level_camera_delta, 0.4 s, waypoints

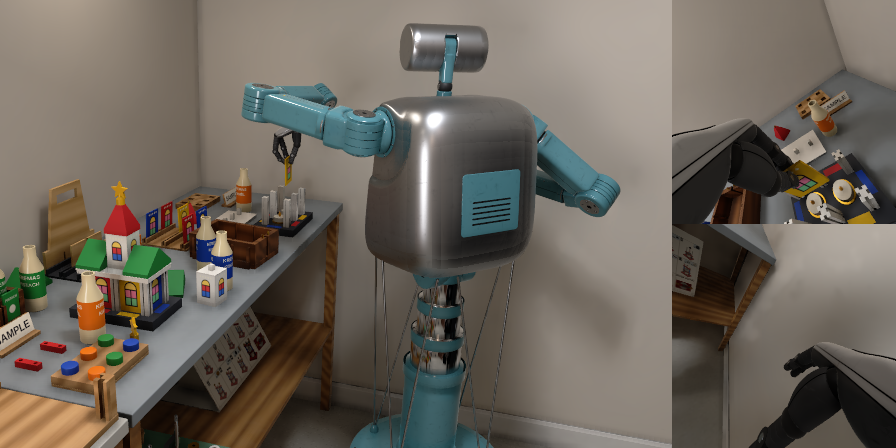R 496 663 2029, 4 100 -8, -49 9 87, 96, tips 15 -12 123, 21 106 124, 4 106 125. L -129 451 2003, 1 100 7, 100 -1 -9, 0, tips 15 -38 125, 21 -51 126, 5 -55 125. Base. Camera 664, 1 31 95, 100 -4 0

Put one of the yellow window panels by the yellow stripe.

R500500500 L531517520500500500501t505486495i500503498m500502499 B500500500
